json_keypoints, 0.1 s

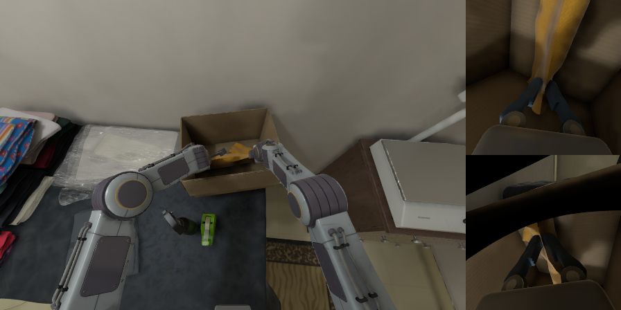R 562 -107 91, 35 4 -94, -93 -13 -35, 2. L 530 123 93, 35 5 -93, -92 -13 -36, 4. Base. Head 0 63. Camera 223 0 761, 45 0 -89, 0 -100 0
{"right": {"points": [519.4, -111.9, 203.4, 571.9, -105.1, 95.1, 551.2, -108.0, 87.3]}, "left": {"points": [487.6, 116.4, 204.7, 519.2, 121.1, 88.4, 541.1, 124.2, 96.9]}, "base": [0.0, 0.0, 0.000], "head": [0.000, 1.099]}

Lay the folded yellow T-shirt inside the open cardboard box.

{"right": {"points": [507.9, -113.6, 188.1, 537.5, -109.9, 71.5, 518.0, -112.6, 68.1]}, "left": {"points": [475.0, 114.8, 189.5, 485.6, 116.6, 69.6, 505.1, 119.3, 73.0]}, "base": [-0.1, 0.1, 0.000], "head": [0.002, 1.099]}
